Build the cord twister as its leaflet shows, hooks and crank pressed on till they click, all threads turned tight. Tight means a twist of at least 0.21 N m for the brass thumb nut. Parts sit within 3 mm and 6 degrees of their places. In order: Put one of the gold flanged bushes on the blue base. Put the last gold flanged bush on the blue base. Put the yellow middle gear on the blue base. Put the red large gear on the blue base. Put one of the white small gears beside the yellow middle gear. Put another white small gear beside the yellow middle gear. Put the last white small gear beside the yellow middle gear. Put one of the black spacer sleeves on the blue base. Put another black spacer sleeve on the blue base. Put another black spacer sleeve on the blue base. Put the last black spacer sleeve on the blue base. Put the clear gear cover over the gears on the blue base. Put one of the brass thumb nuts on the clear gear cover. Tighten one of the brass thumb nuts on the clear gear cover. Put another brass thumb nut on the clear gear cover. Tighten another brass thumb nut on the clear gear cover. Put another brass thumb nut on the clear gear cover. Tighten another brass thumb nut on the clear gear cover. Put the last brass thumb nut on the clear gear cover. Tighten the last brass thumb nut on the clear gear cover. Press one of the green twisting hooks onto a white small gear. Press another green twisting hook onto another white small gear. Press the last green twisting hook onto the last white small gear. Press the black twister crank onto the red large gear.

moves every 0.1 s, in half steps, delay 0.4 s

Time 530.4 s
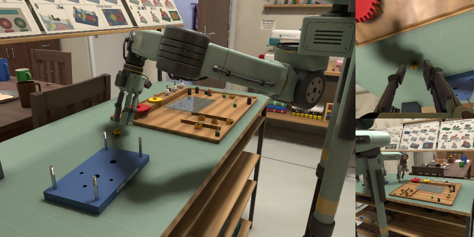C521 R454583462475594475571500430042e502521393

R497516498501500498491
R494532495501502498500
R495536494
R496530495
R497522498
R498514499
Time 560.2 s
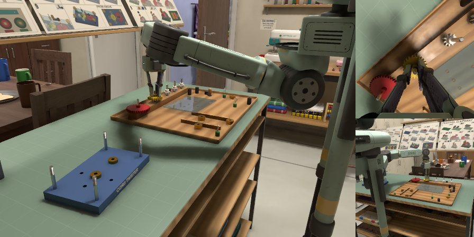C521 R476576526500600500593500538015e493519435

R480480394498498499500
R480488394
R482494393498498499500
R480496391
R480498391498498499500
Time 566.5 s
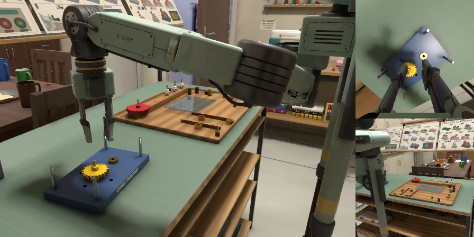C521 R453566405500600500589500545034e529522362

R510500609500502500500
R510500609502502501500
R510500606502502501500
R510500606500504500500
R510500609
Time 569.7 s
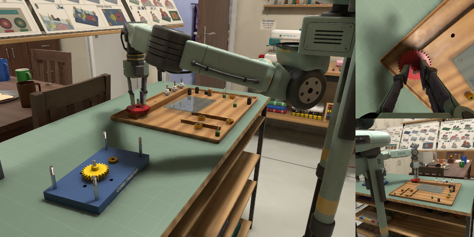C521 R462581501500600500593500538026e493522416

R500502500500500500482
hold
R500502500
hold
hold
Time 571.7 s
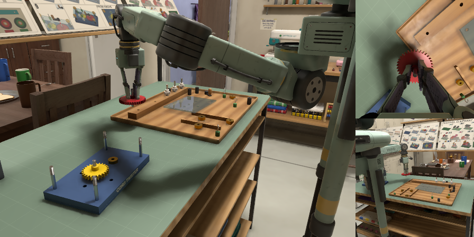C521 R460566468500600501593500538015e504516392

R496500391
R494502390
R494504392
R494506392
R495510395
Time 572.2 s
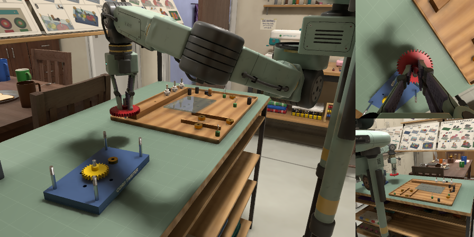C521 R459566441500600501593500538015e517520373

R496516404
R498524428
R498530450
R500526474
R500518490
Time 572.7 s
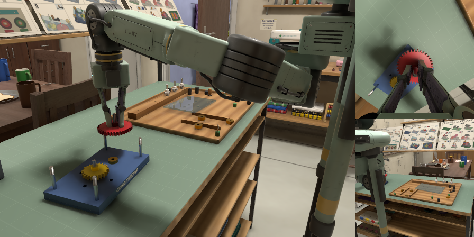C521 R458569412500600501593500538015e529524361

R500510497
R500504500
hold
hold
hold
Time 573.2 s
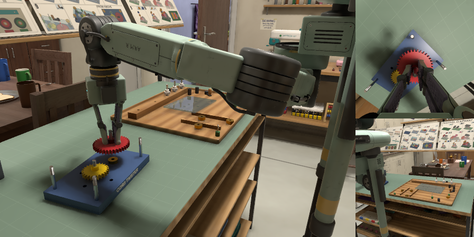C521 R458574406500600500593500538015e532527358

R500502500
R500506500
R500508500
R502510501500498500500
R502510501
R500510500
R500510500
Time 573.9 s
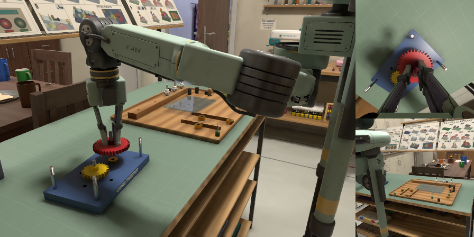C521 R458575407500600500593500538015e532528358

R500510500
R500510500
R500510500
R500510500
R500510500
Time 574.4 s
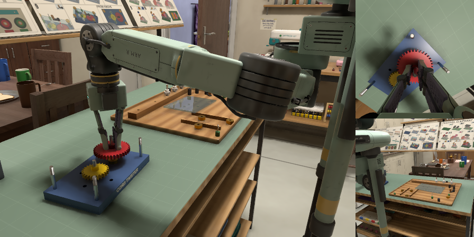C521 R458578407500600500592500539015e532529357

R500510500
R500510500
R500508500
R500508500
hold
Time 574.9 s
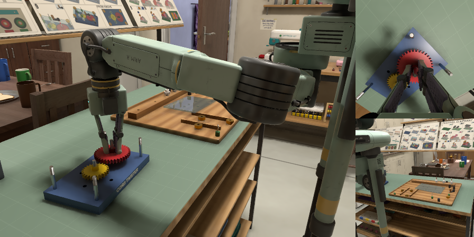C521 R458581407500600500592500539015e532531357

R500502500
hold
hold
R500500500500500500510
R500500500500500500509
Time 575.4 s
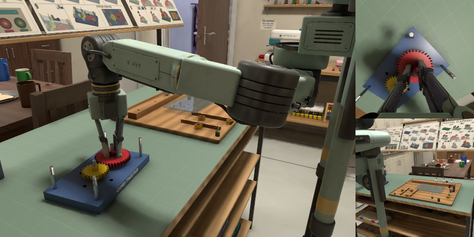C521 R458583407500600500592500539015e533531357

hold
hold
R500488500
R500464503
R502446517500500500510
R507442540
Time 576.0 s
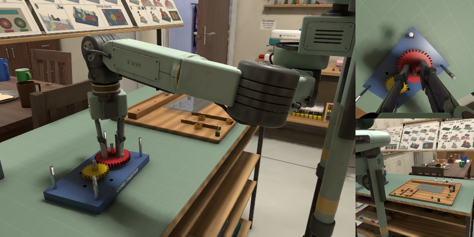C521 R458583407500600500592500539024e533531357

R513446565
R518448585
R521454594
R520462599
R520470599
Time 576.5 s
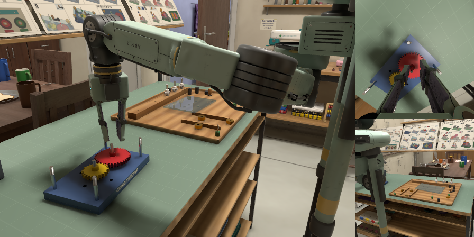C521 R460569417500600500592500539024e530524360

R520478601
R522484605
R522492605
R522498605
R521500604
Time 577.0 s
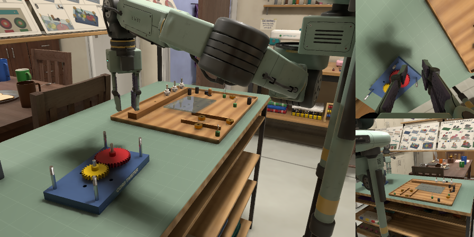C521 R465560441500600500592500539034e520516371

R521500604
R522500605
R521500604
R522500605502502501500e459508580
R522500605e455524584
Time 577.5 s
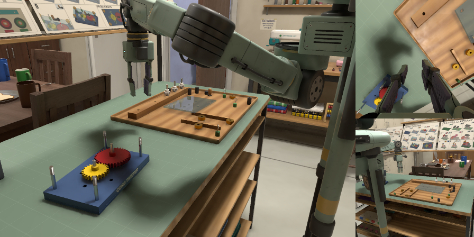C521 R471559469500600500592500539034e509511388

R521500607
R522500605
R522500605
R521502607
R521506607
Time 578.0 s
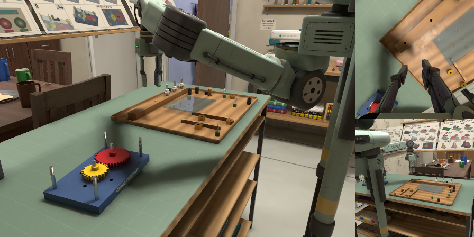C521 R476559497500600500592500538034e498513411

R521508604
R522508603
R522510603
R520512596
R516518578
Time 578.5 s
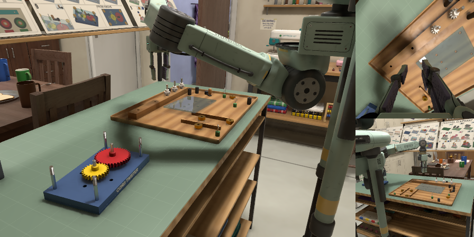C521 R482560526500600500592500538034e496512437

R510528553
R504530531
R500522513
R500512503
R500506500
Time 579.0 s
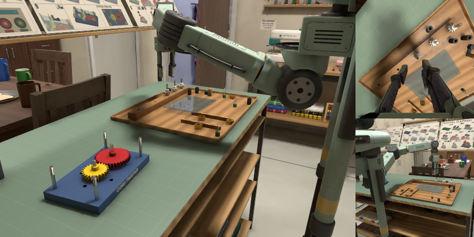C521 R487566549500600499592500538034e498516459

hold
hold
hold
hold
R498518499500500500492
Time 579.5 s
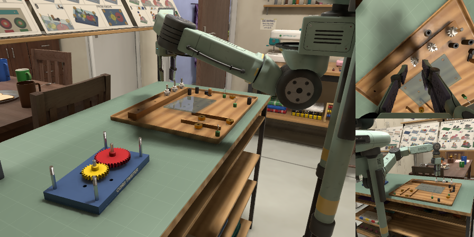C521 R487568550500600500593500538034e498517461

R498536499
R500542500
R501536498
R501532498
R500526500
R500520500
R500512500
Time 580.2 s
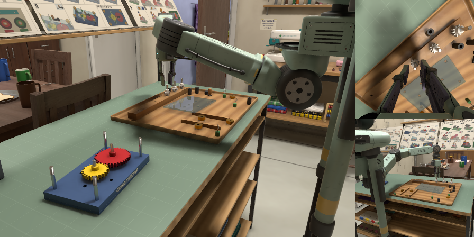C521 R487575550500600500593500538026e497521460

R500506500
hold
R500500500500502500482
hold
hold
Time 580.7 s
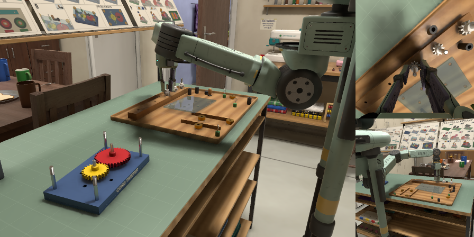C521 R487580550500600500593500538026e496523460

hold
hold
hold
hold
hold
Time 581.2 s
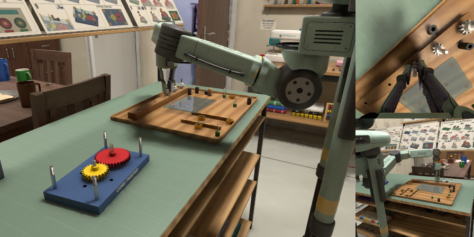C521 R487581550500600500593500537015e496523460

R500474500
R500448497
R499434489
R494438475500502500500
R485456443500506500500
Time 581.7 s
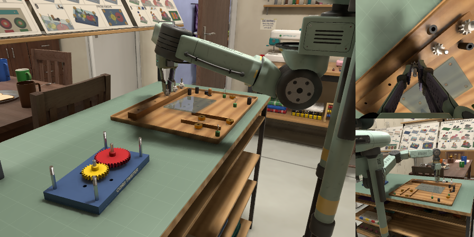C521 R487580550500600500593500537014e496522460

R479476413500508500500
R475486395498508499500
R474488392498510499500
R474490392498510499500
R476494393498508499500
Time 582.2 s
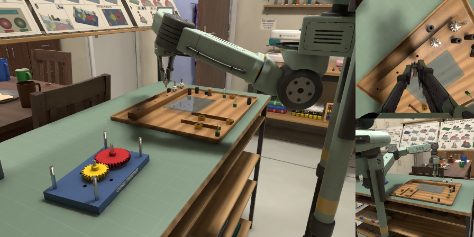C521 R485566541499600501594501534014e496515448

R476496391498508499500
R474498389498510499500
R474498392498510499500
R474500392498510499500
R474500392498508499500
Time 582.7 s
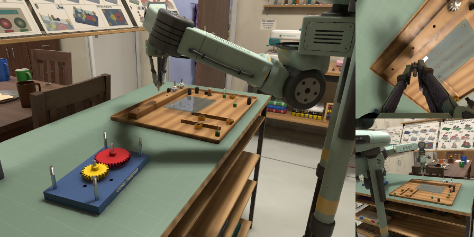C521 R479563513499600501596501527014e495514421

R474500392498508499500
R475502395498510499500
R474502392500510500500
R474500392500508500500
R476500393498508499500
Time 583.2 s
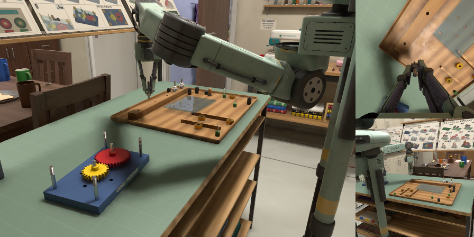C521 R472563484500600501598500519014e502517397

R474500392498510499500
R475500395500510500500
R474500392499508502500e549496449
R474500392497508500500e554486453
R475500395498510499500
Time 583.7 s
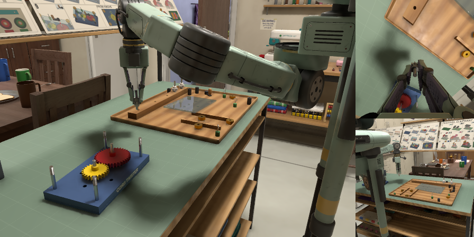C521 R465563455500600501599500510014e512521377

R474500392500510500500
R474502392500508500500
R475502395499508502500e534496476
R476504393499508502500e536484480
R476504393499510502500e532492482
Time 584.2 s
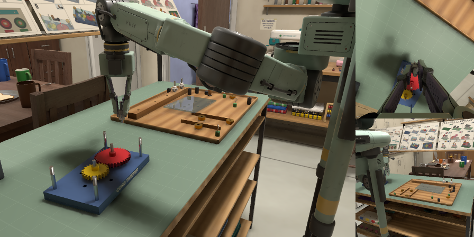C521 R459563426500600501600500501014e524523365

R476504396500510500500
R475508398498508499500
R478518410497506500500
R484530429499506502500
R490542460
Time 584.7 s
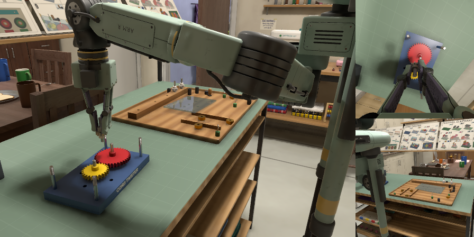C521 R452564398500600501600500493014e532523359

R495544486
R500534500
R500520503
hold
R500502500
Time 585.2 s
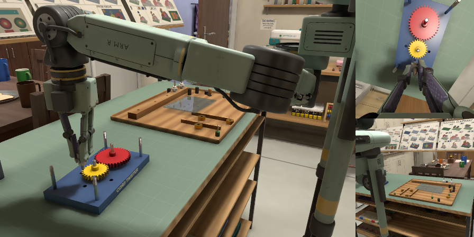C521 R448571380500600501599500488014e534528357

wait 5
R500502500
R500506500
R501510498498500499500
R501510498
R500510500
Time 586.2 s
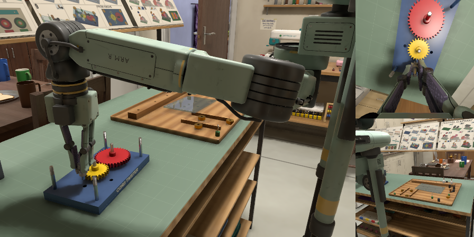C521 R448575380500600501599500488014e534529356

R500510500
R500510500
R500510500
R500510500
R500510500
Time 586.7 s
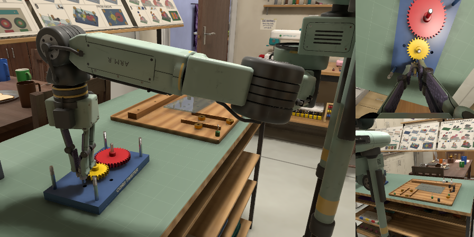C521 R448578380501600500599499488014e534530356

R500510500
R500510500
R500510500
R500508500
R500506500
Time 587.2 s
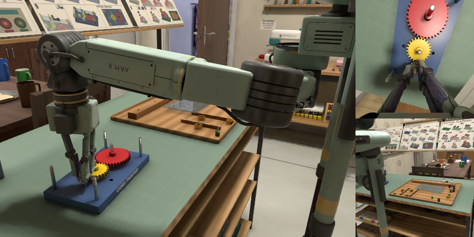C521 R448581380501600500599499488014e534532356

hold
hold
R500500500500502500510
R500500500500502500509
hold
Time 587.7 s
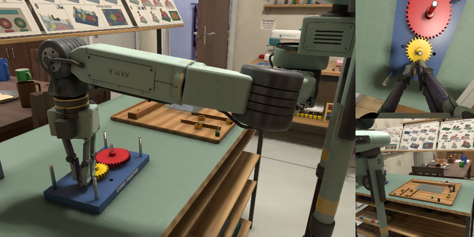C521 R448583380500600500599500488014e534532356

hold
R500496500
R500474503500498500500
R501450508500498500510
R507442533
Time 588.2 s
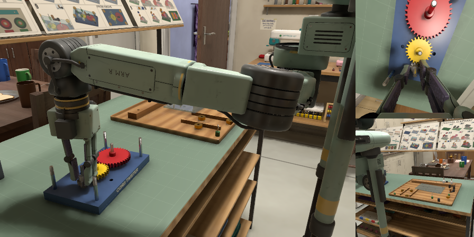C521 R448583380500600500599500487024e534533356

R515446562
R521454587
R526460598
R526464604
R526468604
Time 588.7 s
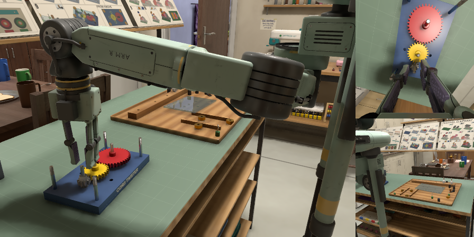C521 R449571387500600500599500488033e533527357

R527472606
R528478605
R528484608
R529490610
R527496609
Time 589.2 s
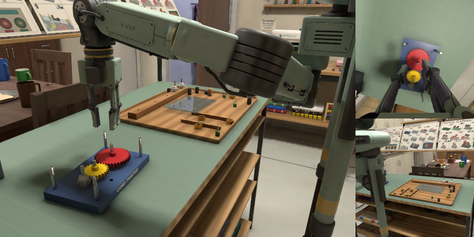C521 R456562414500600500599500488034e529520363

R527498609
R527500609
R529500610500502500500
R528500608
R528500608
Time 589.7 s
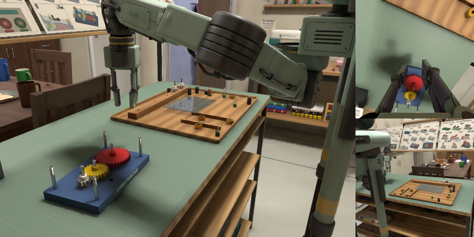C521 R464560443500600500599500488034e519515373

R527500606e456500567
R528500608e450514575
R529500610e455510579
R527500606
R527500606
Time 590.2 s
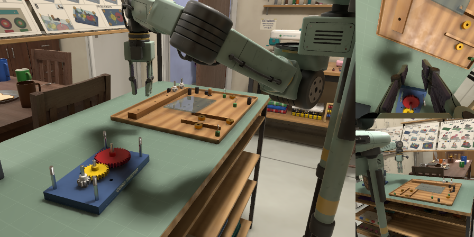C521 R472560472500600499599500487034e507511391

R528500608
R528500608
R527500609
R527502609
R529504610
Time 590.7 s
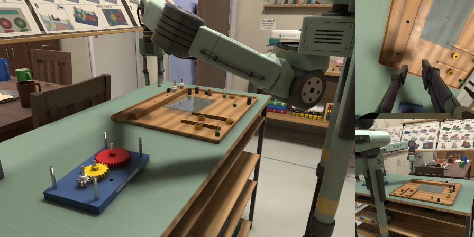C521 R479560501501600499599499487034e498511414

R528506608
R529506610
R527508609502502501500
R526510608
R525512602
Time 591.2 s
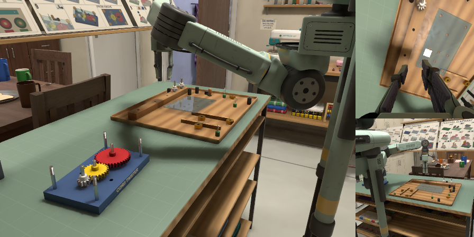C521 R487560531501600499599499487034e496511442

R524512594
R516520571
R511528549
R503528525
R501520508
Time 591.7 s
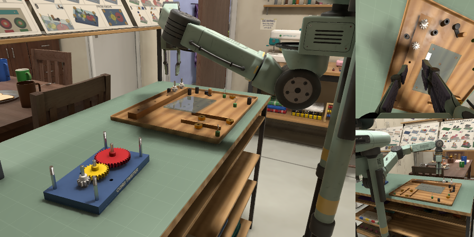C521 R494563559501600499599499486034e503515470

R500510500
hold
hold
hold
hold
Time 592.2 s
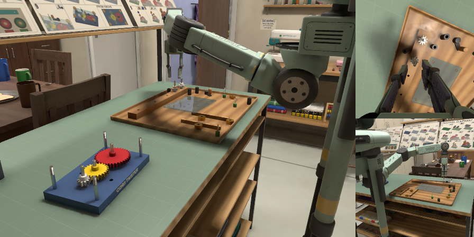C521 R496568565500600499599500486034e505518476

R500518500502500501492
R500536500
R498542499
R497536500
R500532500
R500526500
R500518500
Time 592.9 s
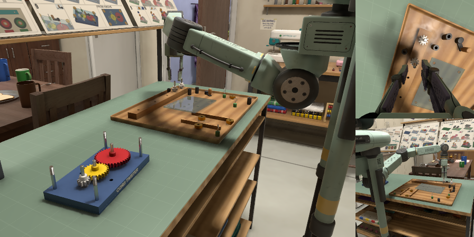C521 R496573565500600500599500486026e503521475

R500512500
hold
hold
R500500500501500498483
hold
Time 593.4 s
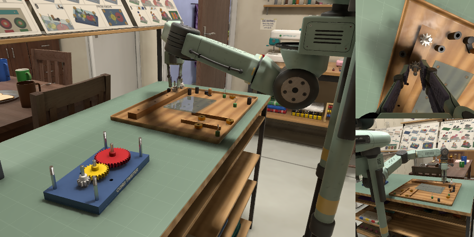C521 R495580565500600500599500486026e502523475

hold
hold
hold
hold
hold
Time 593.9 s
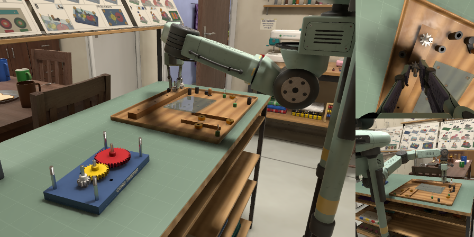C521 R495581565500600501599500486016e502524475

hold
R498476496
R498452486
R494450455500502500500
R489466423
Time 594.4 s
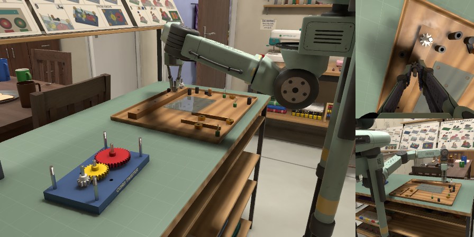C521 R495580565500600501599500486015e502524475

R484478402
R484482392498502499500
R484484389498504499500
R484486389498504499500
R481490390
